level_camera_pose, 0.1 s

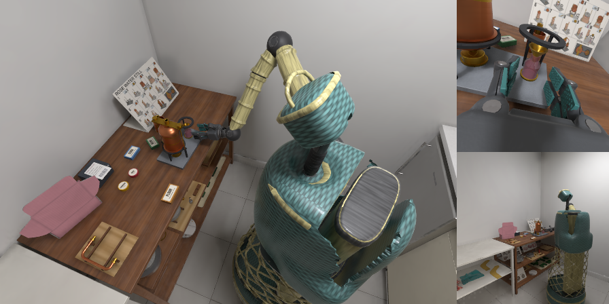R -190 1006 959, -88 31 36, 38 -1 93, 58. Base. Camera 1091, -1 78 62, 100 1 0
R453752490412531536538499593058 B500500500

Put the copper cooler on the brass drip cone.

R455751489412531536537499593058
